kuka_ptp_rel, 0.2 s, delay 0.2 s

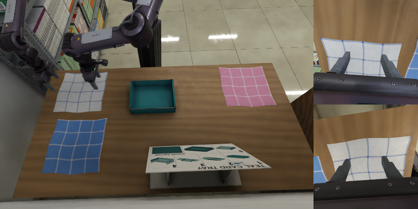R joints 70 30 -91 61 -72 -10 3, 558 -215 107, 0 0 -100, -89 -46 0, 71. L joints 69 11 -97 78 -74 -18 93, 443 -4 108, 0 0 -100, 89 46 0, 70. Torso joints 878. Base. Camera 762 565 871, -40 -24 -88, -48 88 -2

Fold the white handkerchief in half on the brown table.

R: PTP_REL {A1 -0.63, A2 -0.46, A3 -0.30, A4 -1.35, A5 0.97, A6 0.21, A7 -0.91}
L: PTP_REL {A1 -0.63, A2 -0.69, A3 -0.45, A4 -1.45, A5 0.81, A6 -0.18, A7 -0.76}
SET_base({forward -0.2, left 0.3, turn_left 0.12})
